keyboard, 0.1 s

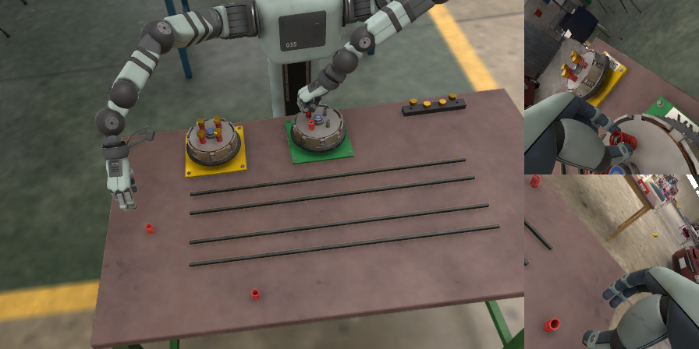R -413 895 671, 0 100 0, 4 0 -100, 40, tips 13 13 105, 20 65 105, 5 65 105, -9 34 56. L 59 945 1006, -1 100 0, 100 1 9, 5, tips 13 -28 104, 13 -53 105, 6 -38 52, -8 -36 47. Base. Camera 1052, -7 78 63, 100 9 0

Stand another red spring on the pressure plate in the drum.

L> f1 x5
